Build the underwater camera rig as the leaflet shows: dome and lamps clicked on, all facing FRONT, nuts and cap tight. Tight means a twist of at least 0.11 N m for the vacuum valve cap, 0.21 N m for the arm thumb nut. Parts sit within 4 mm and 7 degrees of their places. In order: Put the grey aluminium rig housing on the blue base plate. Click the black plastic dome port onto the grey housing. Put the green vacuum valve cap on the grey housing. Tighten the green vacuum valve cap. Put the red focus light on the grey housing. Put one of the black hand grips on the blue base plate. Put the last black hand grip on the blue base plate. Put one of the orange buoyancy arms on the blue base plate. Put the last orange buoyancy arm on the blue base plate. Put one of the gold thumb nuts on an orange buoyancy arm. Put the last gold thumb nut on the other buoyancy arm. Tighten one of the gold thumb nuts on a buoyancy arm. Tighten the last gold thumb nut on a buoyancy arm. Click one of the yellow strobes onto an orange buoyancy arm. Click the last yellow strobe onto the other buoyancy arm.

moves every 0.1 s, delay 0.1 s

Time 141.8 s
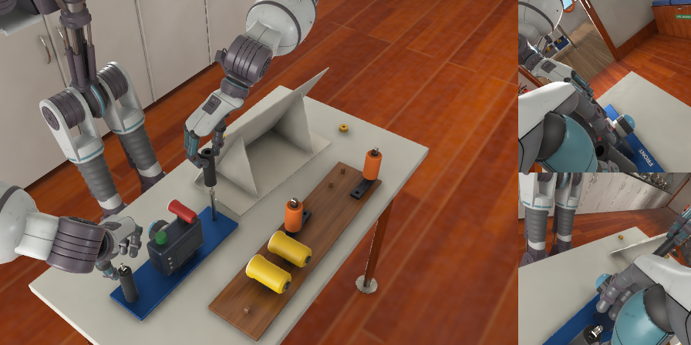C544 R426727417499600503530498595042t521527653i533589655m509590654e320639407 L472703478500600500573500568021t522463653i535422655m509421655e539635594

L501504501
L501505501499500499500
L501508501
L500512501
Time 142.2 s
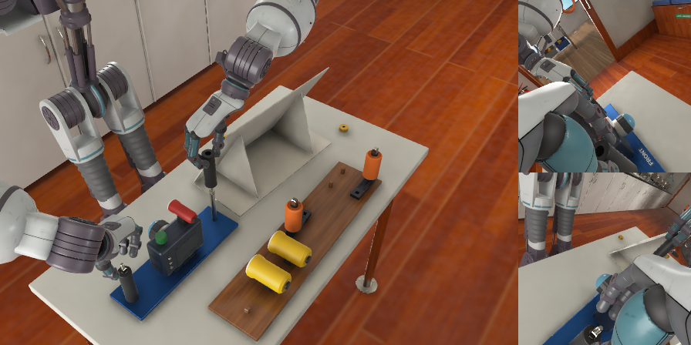C544 R426727417499600503530498595042t521527653i533589655m509590654e320639407 L472705478500600499573500568021t522463653i535422655m509421655e539636595

L500517500
L500521500
L500527500e497512499
L500533500e497514499
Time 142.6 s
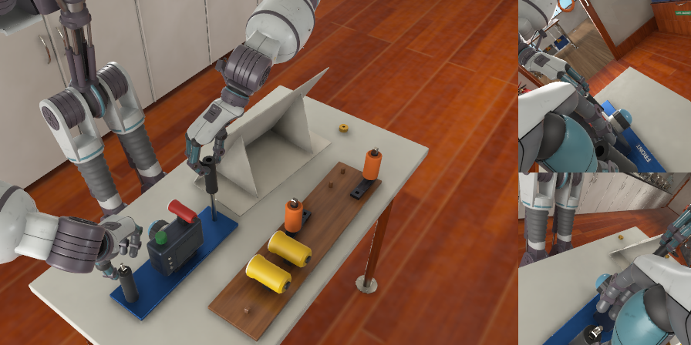C544 R426727417499600503530498595042t521527653i533589655m509590654e320639407 L472711478501600499573500568021t522463653i535422655m509421655e538640595

L500538500e496518498
L500541500e495521498
L500539500e494520498
L500536500e494518498
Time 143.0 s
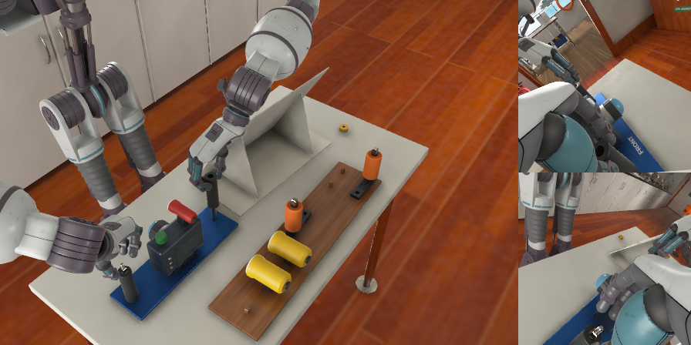C544 R426727417499600503530498595042t521527653i533589655m509590654e320639407 L472726478500600499573500568021t522463653i535422655m509421655e536647594

L500529501e495515499
L500521500e497511499
L500511500e498506500
L500506500e499503501
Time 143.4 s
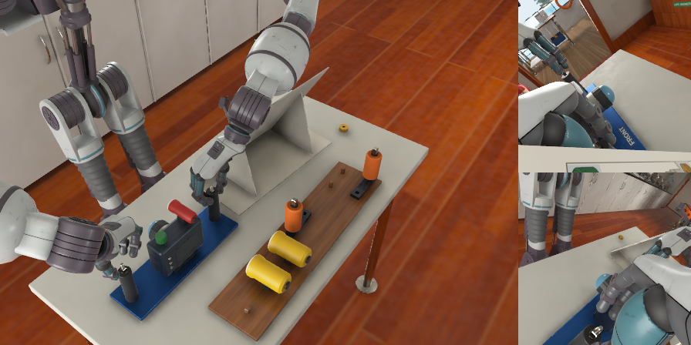C544 R426727417499600503530498595042t521527653i533589655m509590654e320639407 L472738478501600499573500568021t522463653i535422655m509421655e534653593

L500501500499500500500e500500501
Lt502482495i497510497m499509496
hold
Lt502481494
